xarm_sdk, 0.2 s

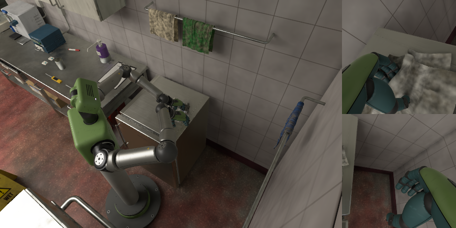R 514 -97 1095, -4 -5 -100, 100 -2 -4, 50, tips 15 14 124, 21 80 125, 4 80 125, -12 80 122, -27 82 109. L 630 163 865, 1 0 -100, -100 -3 -1, 42, tips 15 -21 124, 21 -80 125, 4 -77 125, -12 -72 122, -28 -74 109. Camera 187 -870 2253, 21 59 -78, 90 -43 -8
right.set_servo_cartesian([513.9, -96.9, 1095.1, -177.9, 2.8, 88.9])
right.set_gripper_position(446)
right.move_thumb(15.3, 14.4, 124.3)
right.move_index(21.0, 79.6, 125.2)
right.move_middle(4.1, 79.9, 125.1)
right.move_ring(-12.4, 80.1, 121.7)
right.move_little(-27.3, 82.0, 109.4)
left.set_servo_cartesian([629.6, 162.7, 865.1, -179.7, -0.1, -88.2])
left.set_gripper_position(376)
left.move_thumb(14.6, -21.2, 123.8)
left.move_index(20.8, -80.1, 125.2)
left.move_middle(4.2, -77.3, 125.0)
left.move_ring(-12.1, -72.2, 121.7)
left.move_little(-28.1, -74.1, 109.4)

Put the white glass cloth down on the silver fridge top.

right.set_servo_cartesian([514.1, -96.8, 1095.0, -177.9, 2.8, 88.9])
right.set_gripper_position(449)
right.move_thumb(15.4, 14.1, 124.3)
right.move_index(20.9, 79.7, 125.1)
right.move_ring(-12.5, 80.6, 121.7)
right.move_little(-27.2, 82.3, 109.5)
left.set_servo_cartesian([589.4, 157.6, 860.1, -180.5, -0.1, -88.2])
left.set_gripper_position(384)
left.move_thumb(15.0, -19.2, 124.2)
left.move_index(20.9, -79.1, 125.2)
left.move_middle(4.5, -76.2, 125.6)
left.move_ring(-12.1, -73.0, 121.7)
left.move_little(-27.9, -74.8, 109.4)
